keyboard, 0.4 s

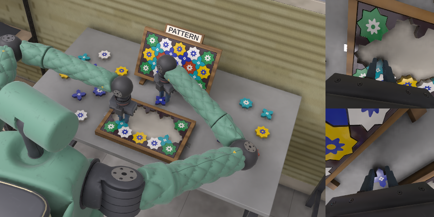R 69 1365 1234, 0 100 0, 64 0 -77, 31. L -112 1354 1085, 0 100 0, 92 0 -39, 18. Base. Camera 1384, 3 76 65, 100 -4 0

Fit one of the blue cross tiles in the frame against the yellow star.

R> w1 x22 L> z15
